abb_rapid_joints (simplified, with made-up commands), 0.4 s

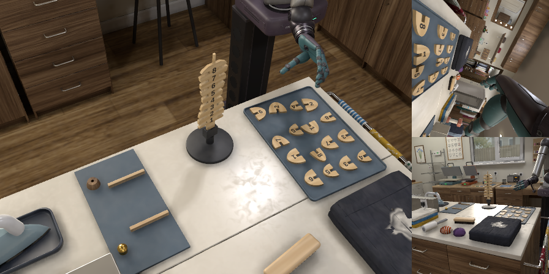R joints 19 20 -7 135 1 -57 -72, 492 -242 1083, 43 -86 -28, 90 41 13, 96, tips 15 -13 123, 21 104 125, 4 106 125, -13 107 121, -28 103 103. Torso joints 713. Base. Camera 1228 -977 1950, -57 32 -75, 48 88 1
MoveAbsJ [19.0,19.9,-7.1,135.2,0.6,-56.7,-71.9], v10, fine, tool0;
g_MoveTo 96.0;
Set_thumb [15.3,-12.7,122.7];
Set_index [20.9,104.0,124.8];
Set_middle [3.9,106.2,125.1];
Set_ring [-12.6,106.7,121.5];
Set_little [-27.9,103.2,102.9];
Set_torso [713.2];
Set_base [0.0,0.0,0.0];

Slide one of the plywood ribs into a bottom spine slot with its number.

MoveAbsJ [4.5,33.4,-5.3,116.1,61.5,-55.5,-94.0], v200, fine, tool0;
Set_thumb [15.3,-12.8,122.6];
Set_index [20.9,105.6,124.2];
Set_middle [3.9,106.4,125.1];
Set_ring [-12.7,106.4,121.6];
Set_little [-27.9,104.0,102.0];
